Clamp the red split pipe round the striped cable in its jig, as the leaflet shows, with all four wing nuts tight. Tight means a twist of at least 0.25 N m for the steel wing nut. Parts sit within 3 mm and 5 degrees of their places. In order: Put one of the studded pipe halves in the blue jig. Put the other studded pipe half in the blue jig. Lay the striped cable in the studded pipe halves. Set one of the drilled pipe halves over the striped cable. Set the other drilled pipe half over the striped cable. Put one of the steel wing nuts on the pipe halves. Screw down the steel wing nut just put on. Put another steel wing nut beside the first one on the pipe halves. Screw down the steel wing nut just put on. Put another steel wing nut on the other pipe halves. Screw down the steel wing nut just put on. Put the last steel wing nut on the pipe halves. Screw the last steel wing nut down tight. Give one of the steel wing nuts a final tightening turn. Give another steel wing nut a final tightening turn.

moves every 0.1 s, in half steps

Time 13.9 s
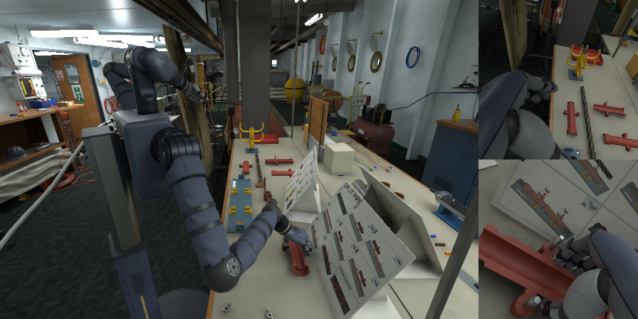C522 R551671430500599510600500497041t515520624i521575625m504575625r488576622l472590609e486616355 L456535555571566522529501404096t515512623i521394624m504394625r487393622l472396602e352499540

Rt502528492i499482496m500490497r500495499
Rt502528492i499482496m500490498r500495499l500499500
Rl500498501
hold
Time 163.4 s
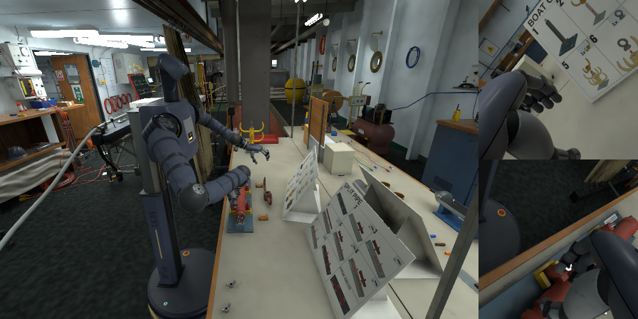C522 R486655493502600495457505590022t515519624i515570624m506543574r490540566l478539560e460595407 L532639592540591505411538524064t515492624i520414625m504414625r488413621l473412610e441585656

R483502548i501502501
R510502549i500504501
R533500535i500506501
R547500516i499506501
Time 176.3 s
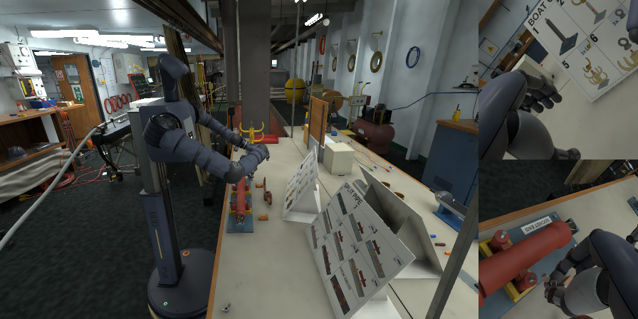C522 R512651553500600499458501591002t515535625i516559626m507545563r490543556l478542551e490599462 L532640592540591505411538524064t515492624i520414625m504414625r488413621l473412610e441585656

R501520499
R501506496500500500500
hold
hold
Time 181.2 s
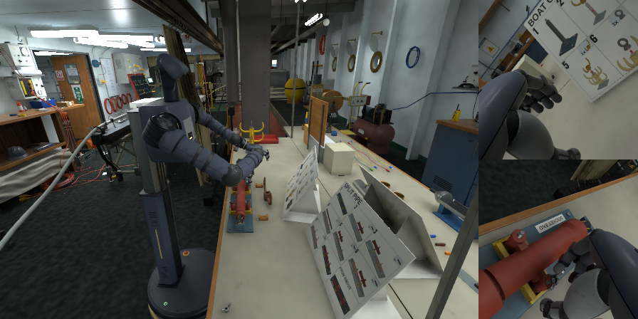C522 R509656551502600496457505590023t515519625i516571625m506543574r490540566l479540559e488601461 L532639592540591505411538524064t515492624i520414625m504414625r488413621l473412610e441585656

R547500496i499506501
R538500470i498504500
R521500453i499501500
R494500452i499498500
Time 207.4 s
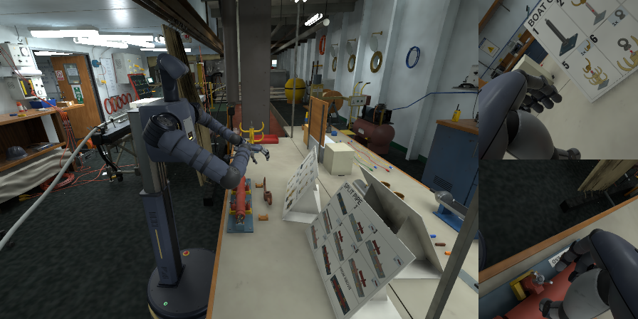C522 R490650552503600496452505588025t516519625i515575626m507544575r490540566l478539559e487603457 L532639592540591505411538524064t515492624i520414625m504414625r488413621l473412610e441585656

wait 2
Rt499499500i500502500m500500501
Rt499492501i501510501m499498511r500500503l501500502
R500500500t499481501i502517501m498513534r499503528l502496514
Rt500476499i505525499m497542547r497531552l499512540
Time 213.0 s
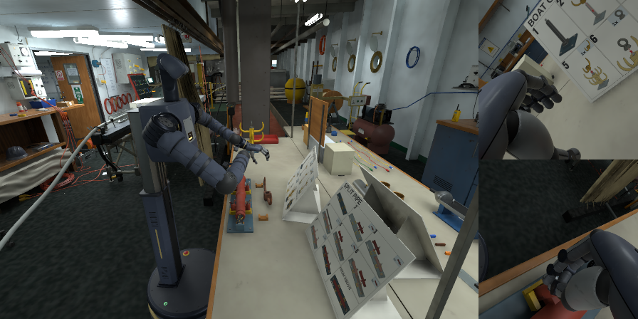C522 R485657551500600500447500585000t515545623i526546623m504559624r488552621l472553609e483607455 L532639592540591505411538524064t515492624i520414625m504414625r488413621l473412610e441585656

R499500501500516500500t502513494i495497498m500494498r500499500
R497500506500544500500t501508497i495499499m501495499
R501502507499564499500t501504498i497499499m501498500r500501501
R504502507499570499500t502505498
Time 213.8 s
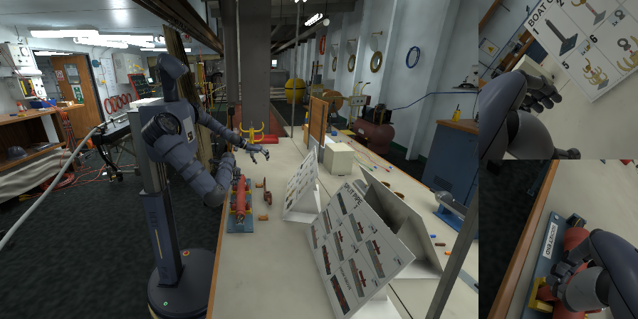C522 R483657553500600500524500597000t512544622i521549624m505560625r488554622l472553609e470619451 L531639592540591505411538524064t515492624i520414625m504414625r488413621l473412610e440585656

R514500506500572500500t505512496
R516502504500572500500t505513495i499497499m500495498r501495498
R513502501499564499500t506516494m500494498
R513502499499550499500t506517493r501493497
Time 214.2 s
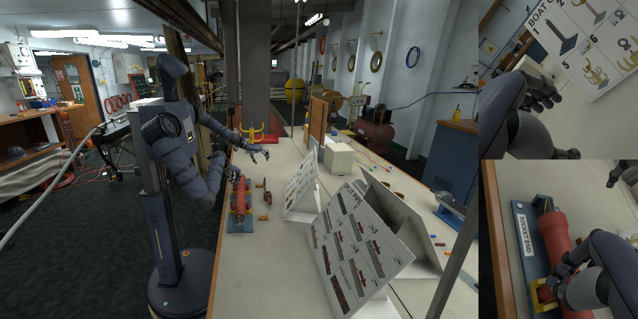C522 R484657555499600501568500573000t511543623i520547624m505560625r487557623l472553609e458628459 L531639592540591505411538524064t515492624i520414625m504414625r488413621l473412610e440585656

R514502497499540499500t507519493i500498499
R513502496499536499500t507521491m499494497r501491496l500499500
R513502496499536499500t507522490m499493497r502490496
R511504494497536500500t507524489r502489495
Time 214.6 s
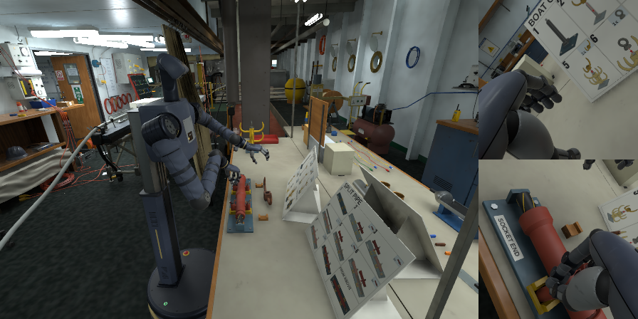C522 R485657556500600501585499553000t511541624i520545623m504559625r487558623l472552609e452631465 L532639592540591505411538524064t515492624i520414625m504414625r488413621l473412610e440585656

R511504494497538500500t507525488
R511504494499538499500t507527487r501489495
R510504493499530499500
Rt508529486m500492497
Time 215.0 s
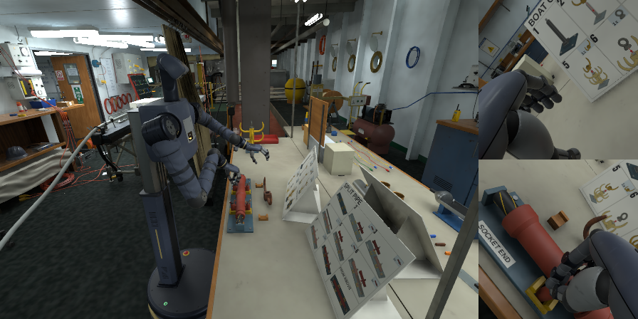C522 R485657557501600501594499533000t510540624i520544622m504560625r488560623l472552609e448633471 L531639592540591505411538524064t515492624i520414625m504414625r488413621l473412610e441585656

R508504492499508501500t509530486r501487494
hold
hold
R501500499500500500500
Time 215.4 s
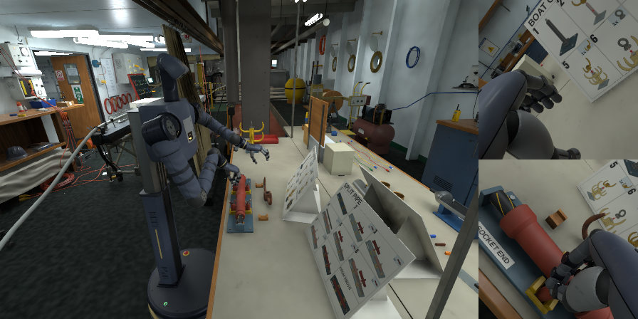C522 R485657557500600501595499531000t510540624i520544622m504560625r487560623l472552609e447633472 L532639592540591505411538524064t515492624i520414625m504414625r488413621l473412610e441585656

hold
Ri500502501m501491496
hold
R500500500500500500500
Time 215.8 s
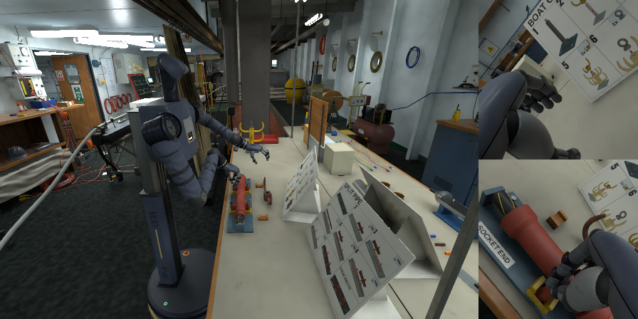C522 R485657557501600501595499533000t510541624i520545623m504560625r487560623l472552609e447633472 L532639592540591505411538524064t515492624i520414625m504414625r488413621l473412610e441585656

hold
hold
hold
R500500500500500500500t508529486
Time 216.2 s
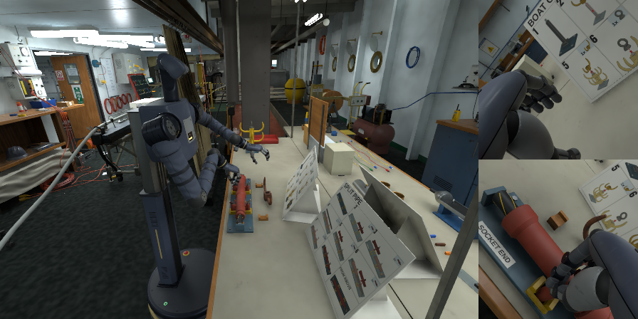C522 R485657556501600501594499534000t510541624i520545623m504560625r487560623l472552609e447633471 L532639592540591505411538524064t515492624i520414625m504414625r488413621l473412610e441585656

Rt509529486i501503501m500490496r502486493
Rt508528486i502504501
Rt509528486i501503501
Rt507523489m500492497r500491496
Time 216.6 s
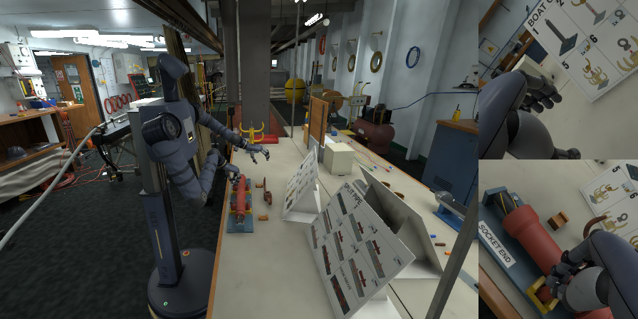C522 R485657556501600502594499535000t510541624i522547623m504560625r488560623l472552609e447633471 L532639592540591505411538524064t515492624i520414625m504414625r488413621l473412610e441585656

R506502497499500501500t502508497i501500500m500497499r500496499
R510504493497498503500t499498500i500500499m500501500r500501500l500501500 L499500501
R508504492497498500500t499497500i500502500m500503500r500502500l500502500 L497500511500496500500
R507502493497500500500t499500500i500501501m500502501r500501500 L494498525500492500500
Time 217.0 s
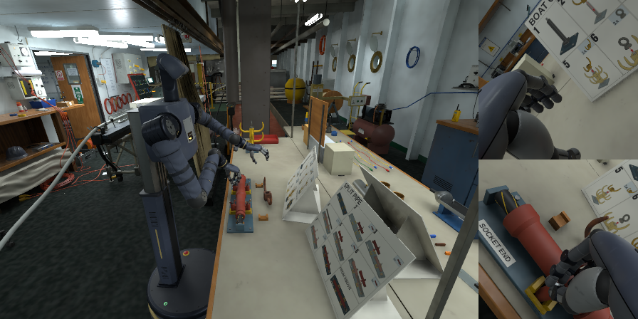C522 R485657556500600501593499537000t510538624i522546622m504560625r488561623l472553609e448633470 L531639593540591506410538523064t515492624i520414625m504414625r488413621l473412610e440584657

R508488494499506501500t500499500i500503501m500503501r500502500l500502500 L486498554500484500500
R510474493500512500500t501494500i500509501m500506500r500506500l500506500 L479498578500476503500
R514466494499502499500t504489500i500515502m500507500r500506499l500511500 L476496586499474501500
R517466500499486499500t504491500i499517502m500504500r500504499 L476494586499476499500
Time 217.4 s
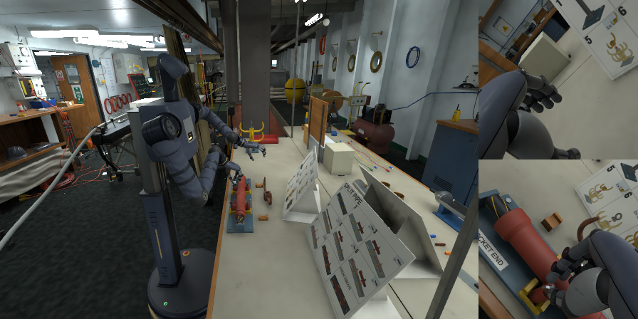C522 R487653555500600500594500534012t511533624i522554624m504567625r488566623l472559609e449632472 L527639609538592511408538509064t515492624i520414625m504414625r488413621l473412610e438569661

R520474503500474500500t504495500i499511501m500499500r500501499l500507500 L476494583499476499500
R521486501500466500500i500505501l500505500 L477494582500476500500e535398493
R525492500500460500500r500499500 L479496575500476500500e523426492
R528494503500454500500 L482494566501478499500
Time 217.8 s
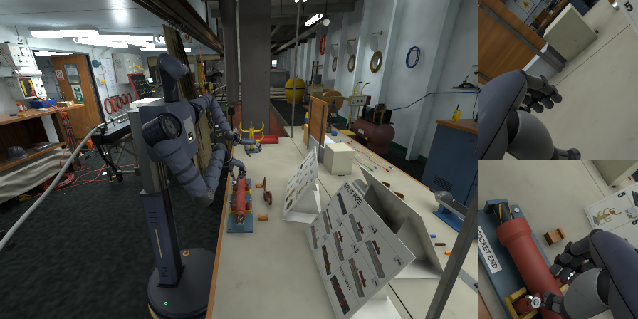C522 R492649556500600500583500556022t515528624i521565625m504566625r488566622l472567609e457629468 L522637627537591517408539492064t515492624i520414625m504414625r488413621l473412610e446546661

R533496504500448500500 L486498545503486500500
R537498503499444501500 L493500524501494501500
R538498501500442503500 L497500508501496501500
R538500501501440501500
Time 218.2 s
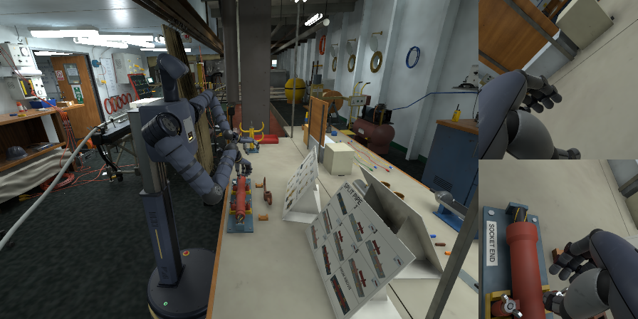C522 R500648557500600499553501585022t515528624i521565626m504566625r488566622l472568609e468622462 L520637633536591521409539486064t515492624i520414625m504414625r488413621l473412610e447541660

R537502500501442501500 L500500500
R535502501501446501500
R534500500501450501500
R531500497500450500500
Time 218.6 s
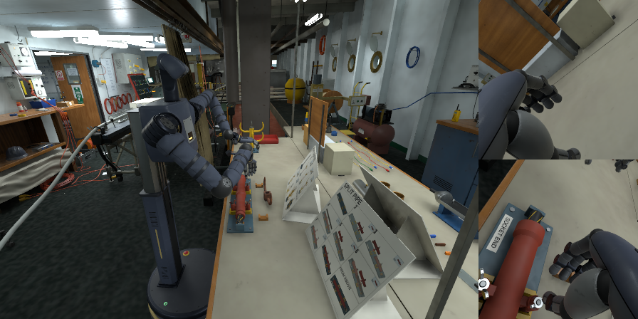C522 R508648557499600499514501599022t515528624i521565626m504566625r488566622l472568609e478613461 L520637633535591521409539486064t515492624i520414625m504414625r488413621l473412610e446542660

R523502489500450500500
R511504480501450501500
R494504475501446501500
R480502475500444500500
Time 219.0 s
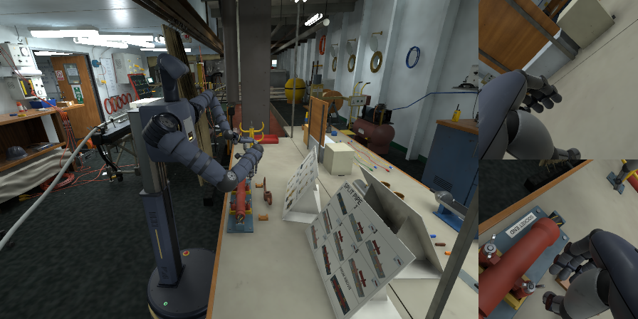C522 R510649553499600499474500597022t515528624i521565626m504566625r488566622l472568609e483608462 L520637633535591521409539486064t515492624i520414625m504414625r488413621l473412610e446542660

R477504480500452500500
R482506484500460500500
R487512487499472501500
R493514493499484501500
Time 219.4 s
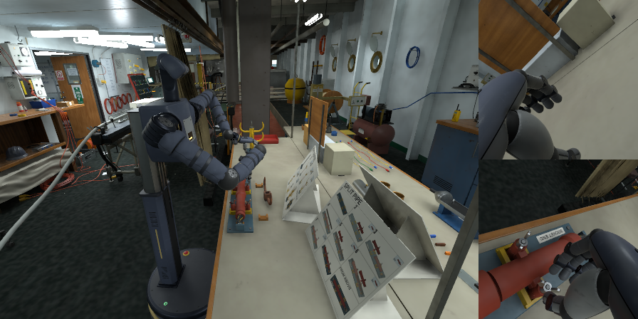C522 R506650550500600499446500584022t515528624i521565626m504566625r488566622l472568609e485606463 L520637634535591521409539486064t515492624i520414625m504414625r488413621l473412610e446542660

R497510497500492500500
hold
hold
R496510504500500500500
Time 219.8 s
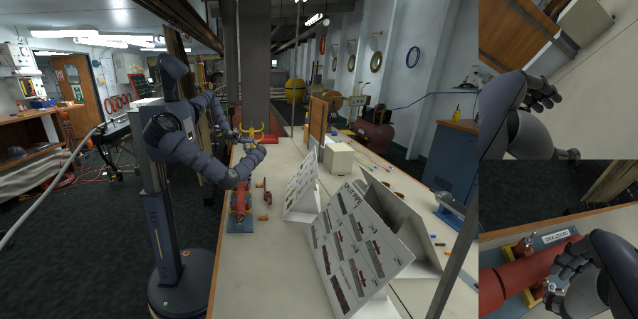C522 R506652549500600499443500582022t515528624i521565626m504566625r488566622l472568609e485607463 L520637633535591521409539486064t515492624i520414625m504414625r488413621l473412610e446542660

R494522508501498499500
R496528507
R499524501
R500514500
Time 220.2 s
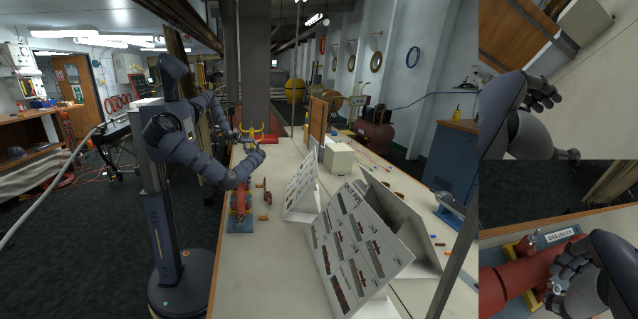C522 R505657551500600500443500582022t515528624i521565626m504566625r488566622l472568609e483608465 L520637634535591521409539486064t515492624i520414625m504414625r488413621l473412610e446542660

hold
hold
Rt500503500i500495500m500496500r500496500l500496500
Rt500504500i500494500m500495500r500495500l500495500
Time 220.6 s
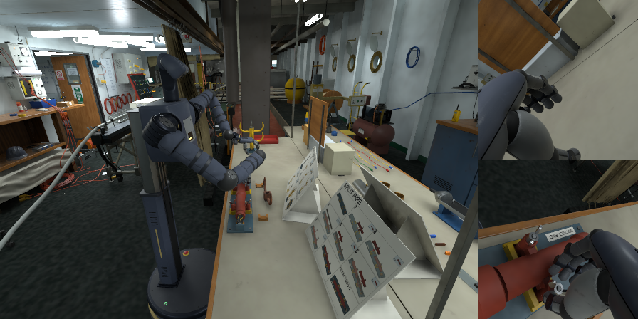C522 R505657551500600500443500582019t515529624i521563626m504564625r488564622l472566609e483609465 L520637633535591521409539486064t515492624i520414625m504414625r488413621l473412610e446542660

Ri500494500m500495500r500495500l500495500
Rt500503501i500494500m500495500r500495500l501495500
Rt500503501i500494500m500495500r500495500l500495500
Rt500504500i500494500m500495500r500495500l500495500
